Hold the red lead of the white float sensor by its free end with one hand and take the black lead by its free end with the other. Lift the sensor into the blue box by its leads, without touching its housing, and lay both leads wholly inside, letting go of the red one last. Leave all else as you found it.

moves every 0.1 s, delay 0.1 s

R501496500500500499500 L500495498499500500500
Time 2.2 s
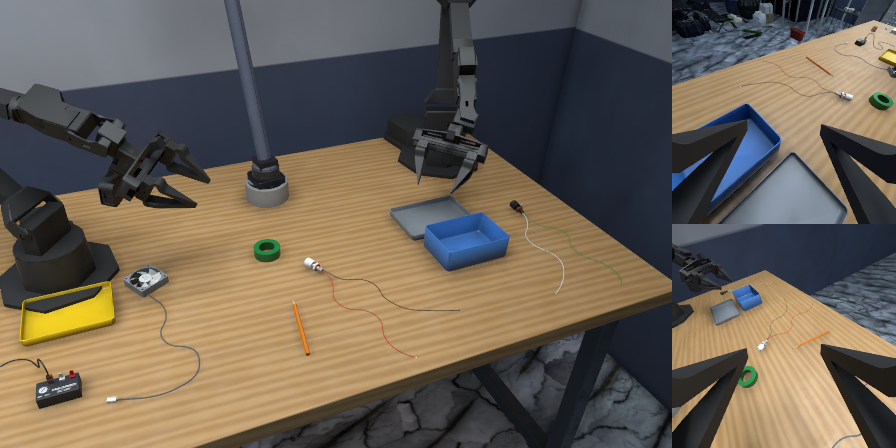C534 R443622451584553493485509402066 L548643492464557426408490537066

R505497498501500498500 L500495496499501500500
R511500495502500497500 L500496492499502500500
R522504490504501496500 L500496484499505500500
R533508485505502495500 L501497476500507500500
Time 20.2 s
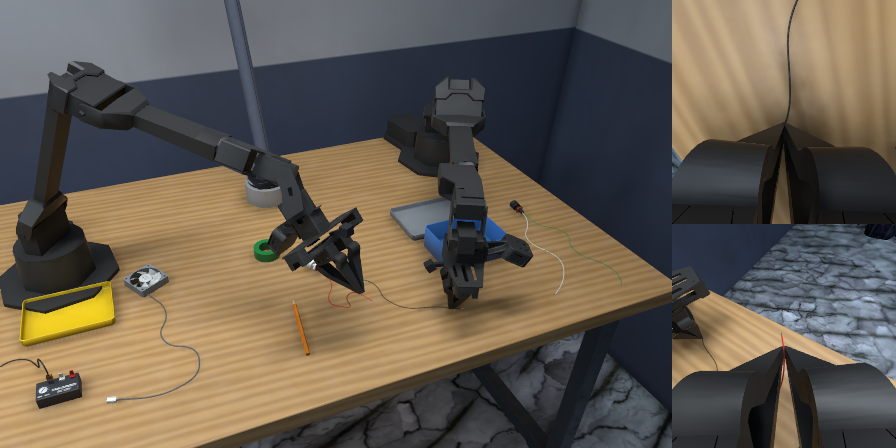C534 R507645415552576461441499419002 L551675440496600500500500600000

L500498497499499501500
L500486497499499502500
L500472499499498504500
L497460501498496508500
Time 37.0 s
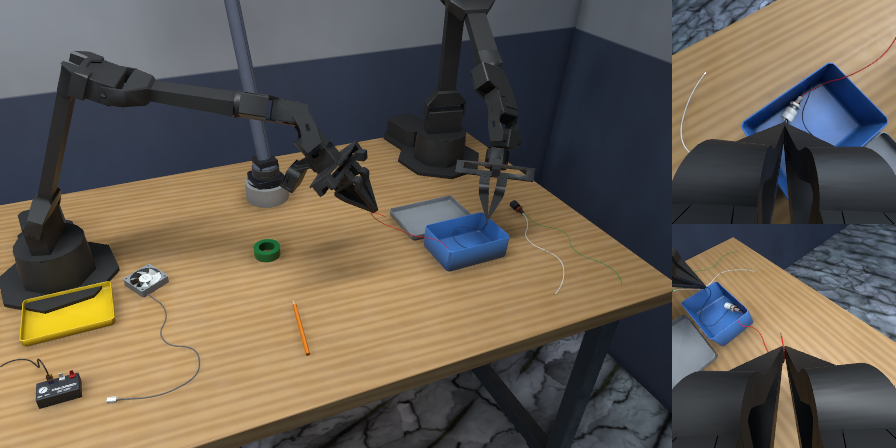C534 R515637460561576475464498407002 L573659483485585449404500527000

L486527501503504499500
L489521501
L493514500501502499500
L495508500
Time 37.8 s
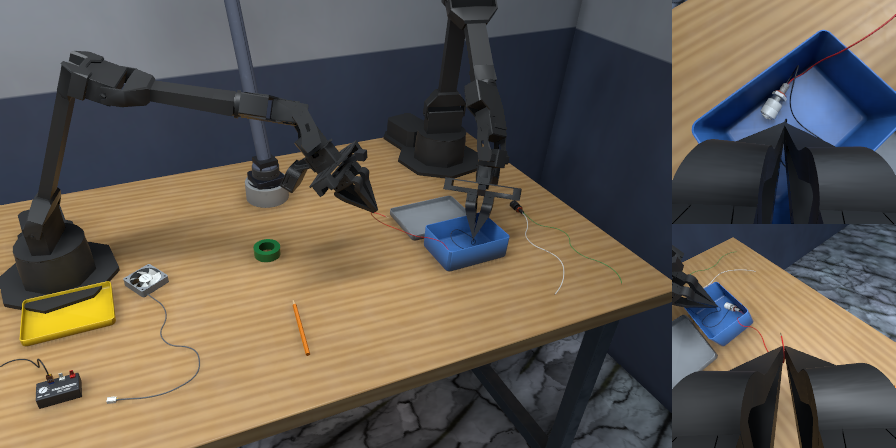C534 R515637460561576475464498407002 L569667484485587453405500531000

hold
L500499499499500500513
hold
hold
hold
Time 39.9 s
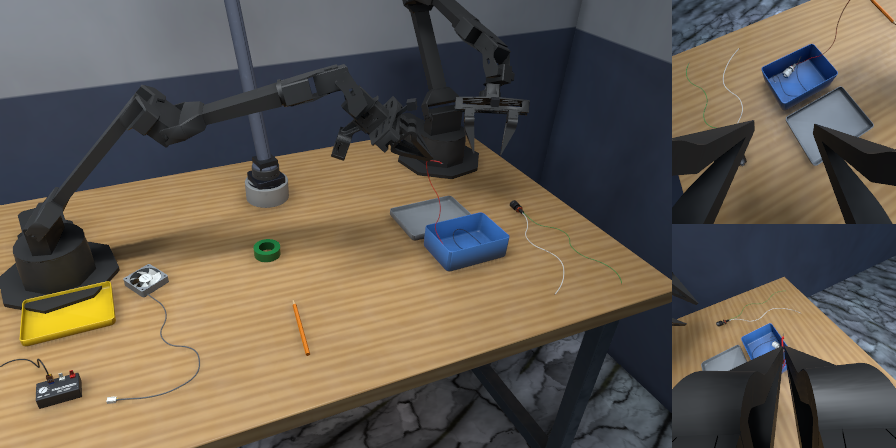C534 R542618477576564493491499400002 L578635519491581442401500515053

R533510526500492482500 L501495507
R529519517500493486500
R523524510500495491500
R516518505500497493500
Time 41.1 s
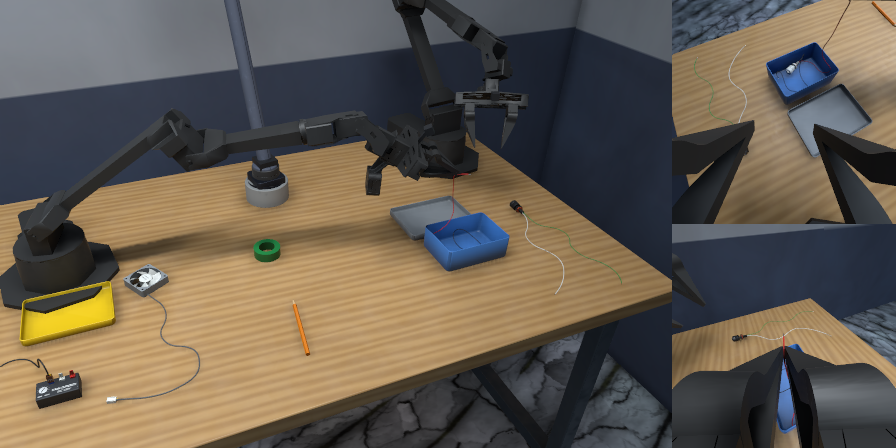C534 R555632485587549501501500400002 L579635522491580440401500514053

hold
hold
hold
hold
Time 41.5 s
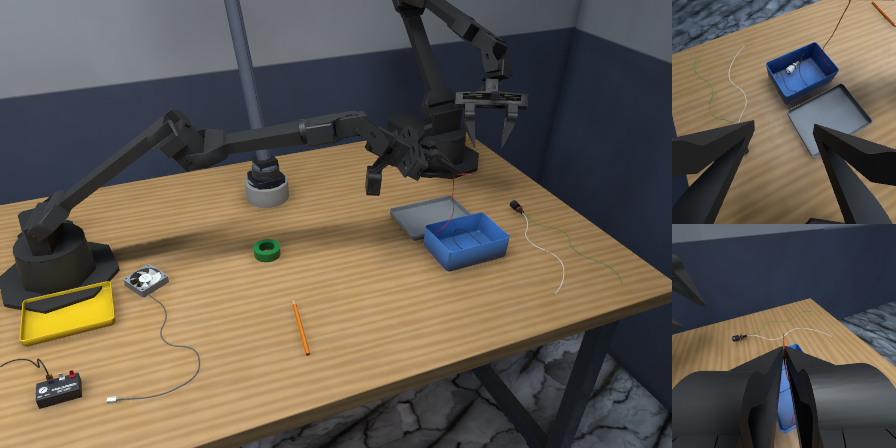C534 R555632485587549501501500400002 L579635522491580440401500514053

hold
hold
R502488495
R502491489500501498500
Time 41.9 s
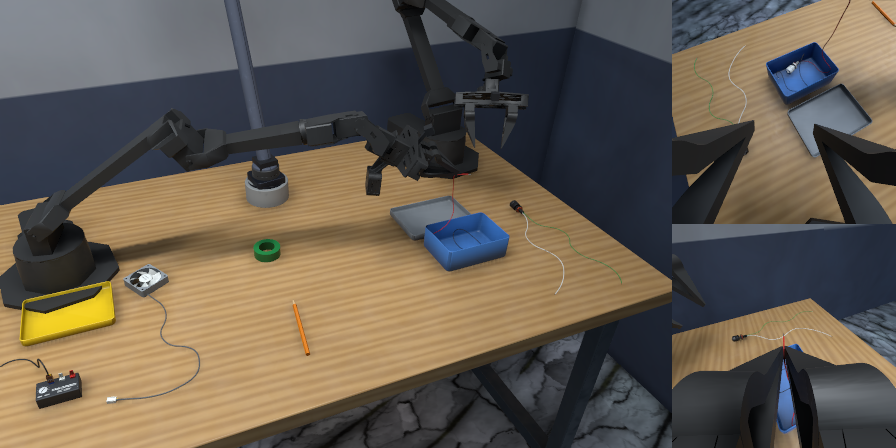C534 R555632485587549501501500400002 L579635522491580440401500514053

R504500479500503499500
R506510471500504500500
R507522467501505500500
R507530468501505500500
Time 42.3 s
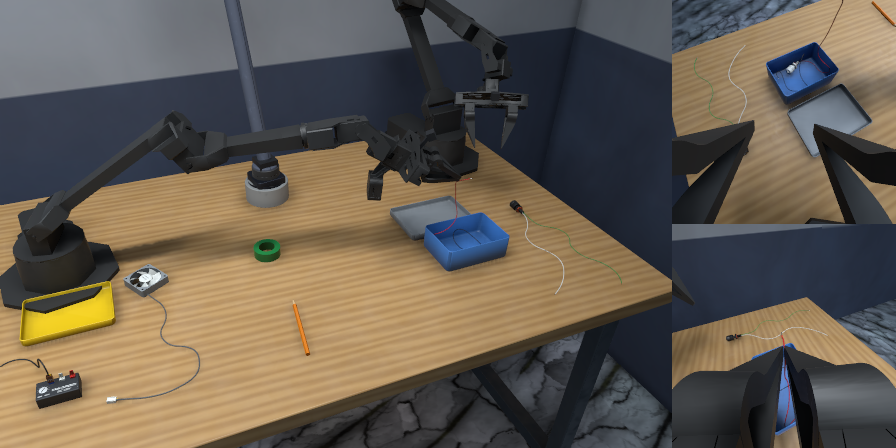C534 R556636480586550499499499400002 L579635522491580441401500514053

R505536479501503502500
R503542492500502503500
R501538504500500504500
R499532513500498504500
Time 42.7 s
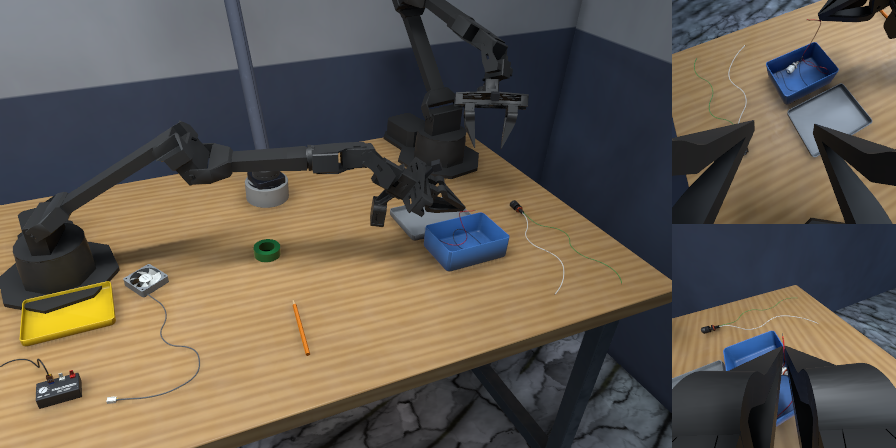C534 R558651474584554496495500400002 L579635522491580441401500514053

R499521515500497503500
R499509514500498502500
hold
hold
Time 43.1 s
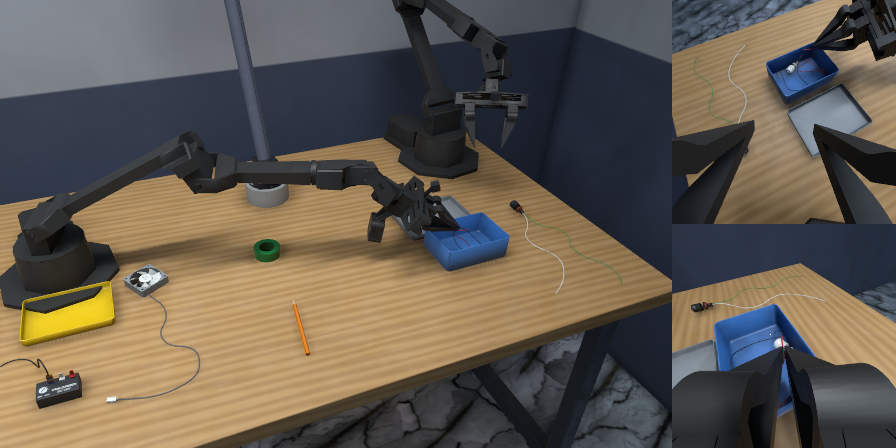C534 R557659477581558497497499400002 L579635522491580441401500514053

R502487503
hold
hold
hold
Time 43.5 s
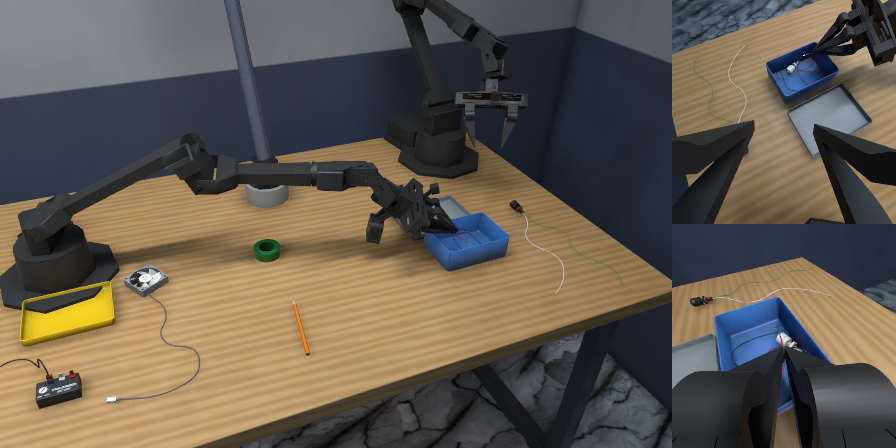C534 R557660478581559497497499400002 L579635522491580441401500514053

hold
hold
hold
R501488502500499499500
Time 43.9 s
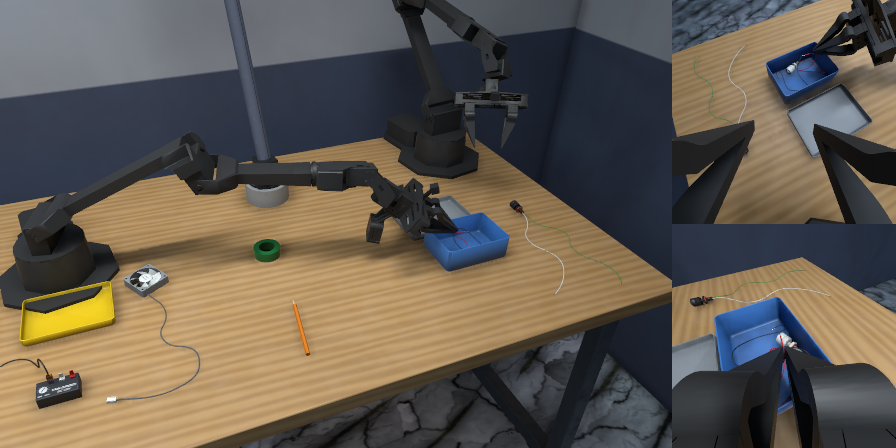C534 R557660478581559497497499400002 L579635522491580441401500514053

R500489503500499500500
R499490503501499501500
R499489503501500501520
hold
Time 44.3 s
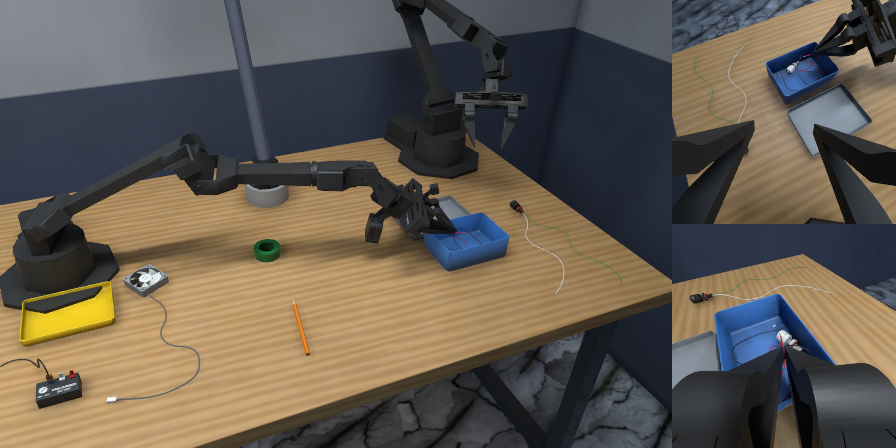C534 R556661478579561498498500400002 L579635522491580441401500514053

hold
hold
hold
hold
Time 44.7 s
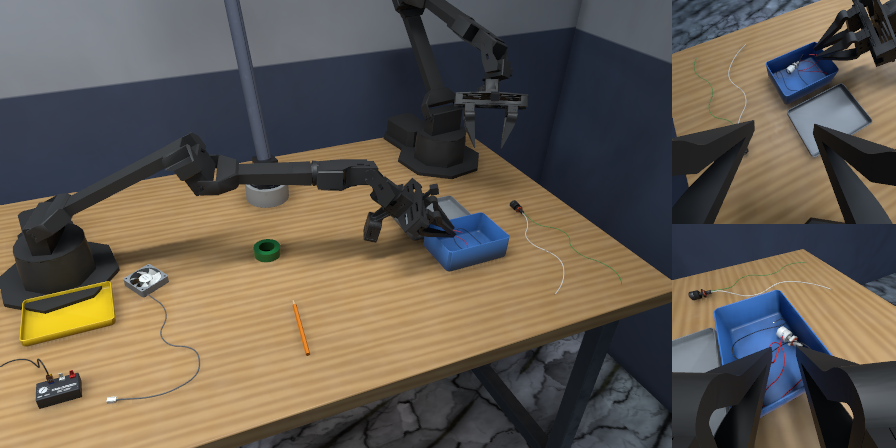C534 R555661478578562498497500400022 L579635522491580441401500514053

R502485502
R501480502500499498500
R499471501500499499504
R494454501500500500500
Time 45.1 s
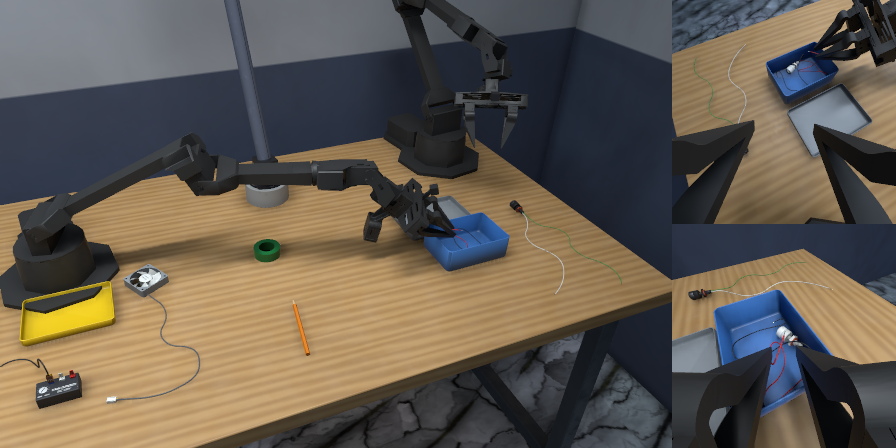C534 R555662478578563498498499400022 L579635522491580441401500514053

R487435500501501500509
R474418498501502499500
R460407496501504499507
R446413491501506499500
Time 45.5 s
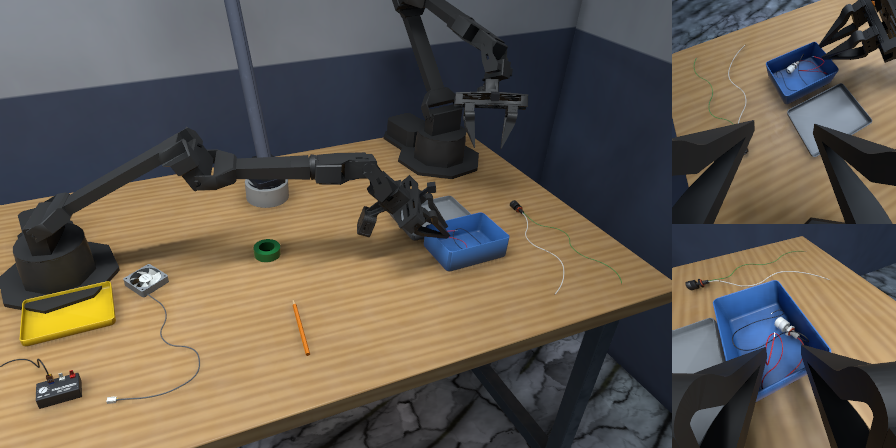C534 R550656477572569497496499400036 L579635522491580441401500514053

R438427488501508499508
R434441487501509499500
R434450487501509499505
R440457489500509499500
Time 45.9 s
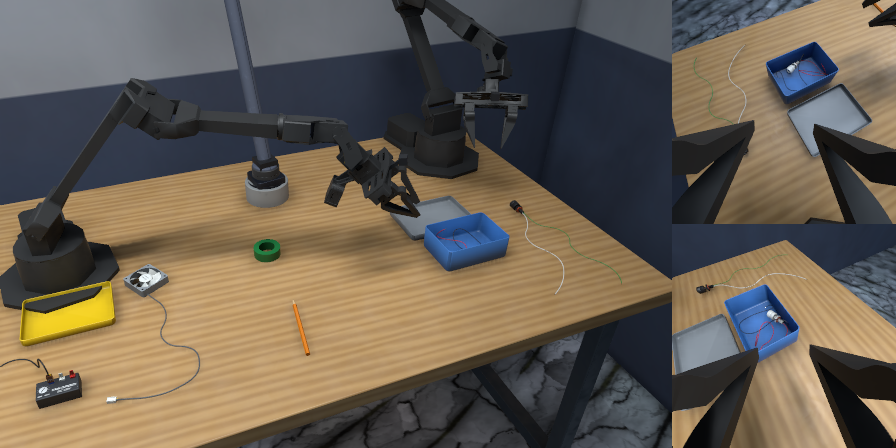C534 R531644473568573491487500401050 L579635522491580441401500514053

R449462489500508498500
R462466492500506497500
R474470494500504497500
R485472497
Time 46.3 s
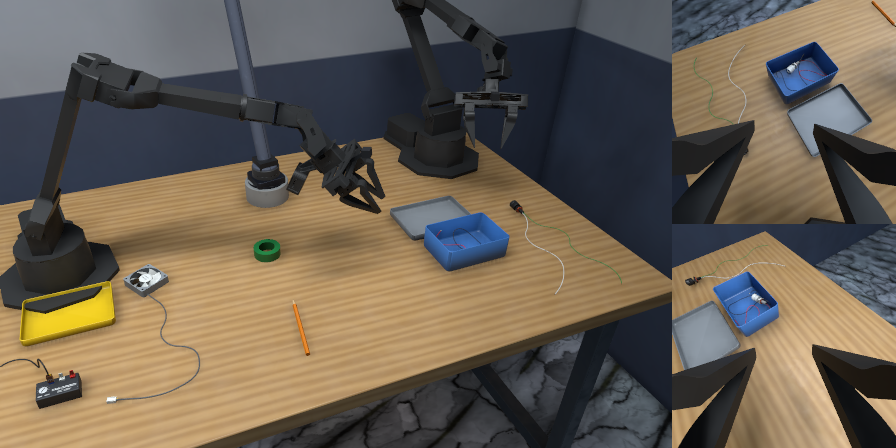C534 R516640470564575485478499402051 L579635522491580441401499514053

R492474499500501496503
hold
hold
hold
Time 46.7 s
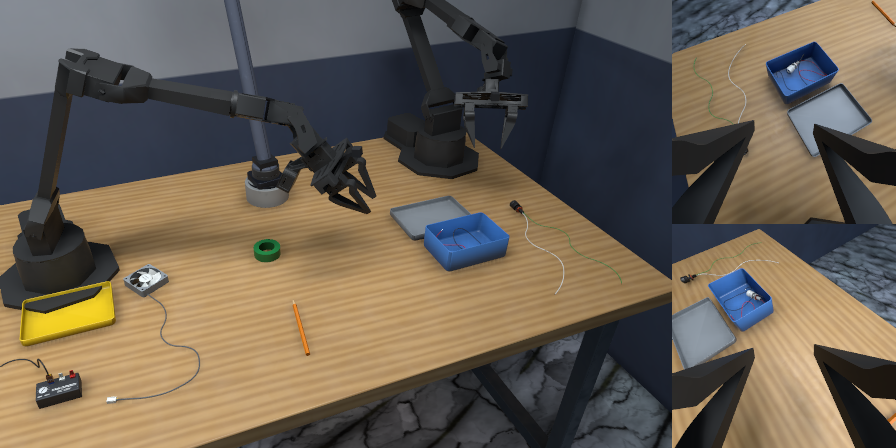C534 R514639469563576484477499403054 L579635522491580441401499514053

R498474501
hold
hold
hold
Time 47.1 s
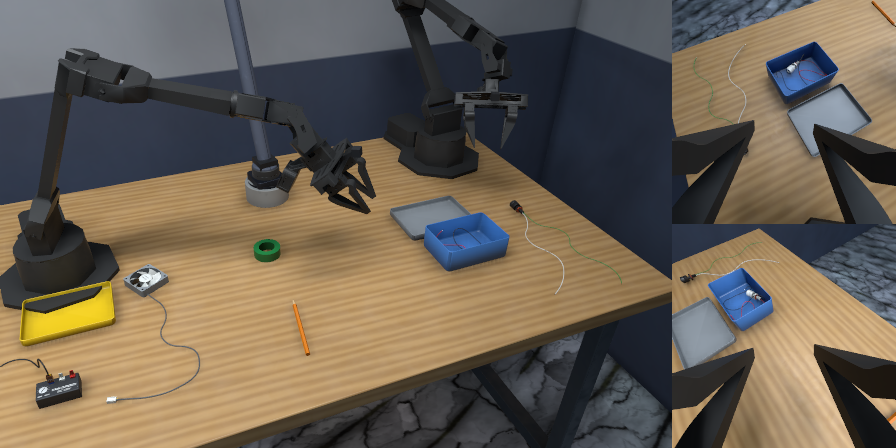C534 R514639469563576484477499403054 L579635522491580441401499514053

hold
hold
hold
hold
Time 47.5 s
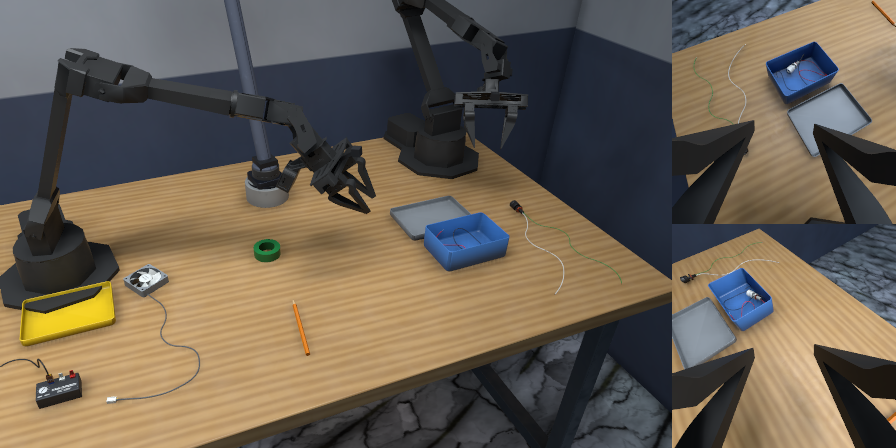C534 R514639469563576484477499403054 L579635522491580441401499514053

hold
hold
hold
hold
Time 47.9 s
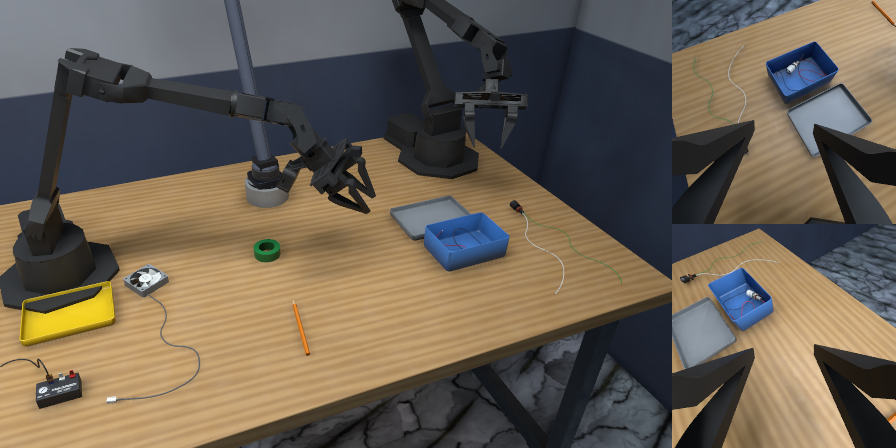C534 R514639469563576484477499403054 L579635522491580441401499514053

hold
L500495500
hold
hold
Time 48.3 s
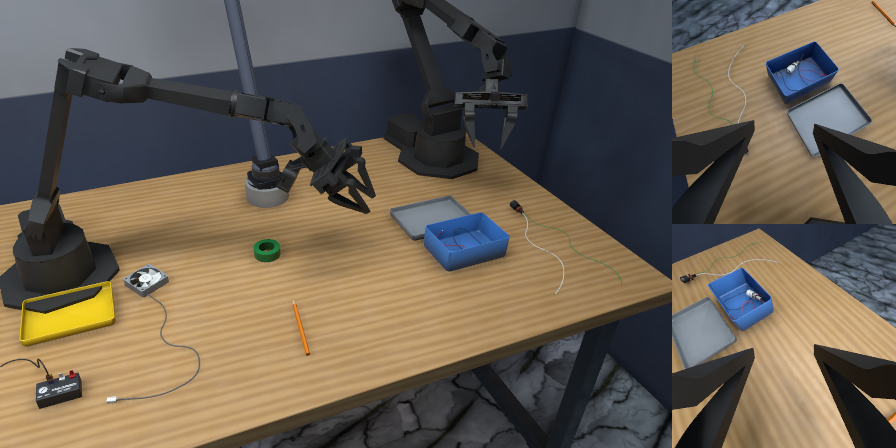C534 R513639469563576484477499403054 L579635522491580441401499514053

done
